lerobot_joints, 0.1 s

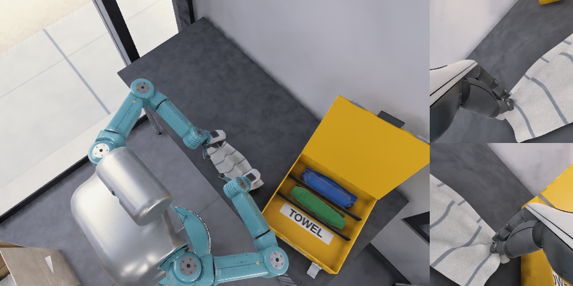R joints 72 36 -81 119 31 -87 79, 486 -105 59, 0 0 -100, 100 3 0, 0, tips 15 38 126, 21 52 126, 4 52 126. L joints 92 38 -103 120 38 -76 91, 490 120 63, 0 0 -100, -100 3 0, 0, tips 17 -36 125, 21 -51 126, 3 -48 126. Torso joints 265. Base. Camera 191 -317 1339, 21 33 -92, 78 -62 -4
{"right_j1.pos": 72.1, "right_j2.pos": 35.7, "right_j3.pos": -81.4, "right_j4.pos": 118.9, "right_j5.pos": 31.1, "right_j6.pos": -86.7, "right_j7.pos": 79.1, "right_grip.pos": 0, "right_thumb_x.pos": 15.3, "right_thumb_y.pos": 38.0, "right_thumb_z.pos": 125.7, "right_index_x.pos": 21.2, "right_index_y.pos": 51.5, "right_index_z.pos": 126.0, "right_middle_x.pos": 4.2, "right_middle_y.pos": 52.1, "right_middle_z.pos": 126.4, "left_j1.pos": 92.2, "left_j2.pos": 38.0, "left_j3.pos": -103.2, "left_j4.pos": 119.8, "left_j5.pos": 38.1, "left_j6.pos": -75.6, "left_j7.pos": 91.3, "left_grip.pos": 0, "left_thumb_x.pos": 16.9, "left_thumb_y.pos": -35.8, "left_thumb_z.pos": 124.7, "left_index_x.pos": 20.8, "left_index_y.pos": -50.8, "left_index_z.pos": 125.8, "left_middle_x.pos": 2.8, "left_middle_y.pos": -47.8, "left_middle_z.pos": 125.8, "t1.pos": 264.6, "forward.pos": 0.0, "left.pos": 0.0, "turn_left.pos": 0.0}

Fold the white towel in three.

{"right_j1.pos": 72.9, "right_j2.pos": 35.9, "right_j3.pos": -80.7, "right_j4.pos": 119.9, "right_j5.pos": 32.2, "right_j6.pos": -87.8, "right_j7.pos": 79.0, "right_grip.pos": 0, "right_thumb_x.pos": 19.4, "right_thumb_y.pos": 72.7, "right_thumb_z.pos": 109.6, "right_index_x.pos": 18.6, "right_index_y.pos": 28.0, "right_index_z.pos": 115.2, "right_middle_x.pos": 4.9, "right_middle_y.pos": 40.3, "right_middle_z.pos": 120.2, "left_j1.pos": 93.9, "left_j2.pos": 38.1, "left_j3.pos": -103.4, "left_j4.pos": 120.7, "left_j5.pos": 39.6, "left_j6.pos": -76.1, "left_j7.pos": 91.6, "left_grip.pos": 0, "left_thumb_x.pos": 18.7, "left_thumb_y.pos": -66.8, "left_thumb_z.pos": 110.3, "left_index_x.pos": 18.8, "left_index_y.pos": -28.2, "left_index_z.pos": 114.6, "left_middle_x.pos": 5.2, "left_middle_y.pos": -36.9, "left_middle_z.pos": 119.6, "t1.pos": 264.3, "forward.pos": 0.0, "left.pos": -0.2, "turn_left.pos": 0.0}
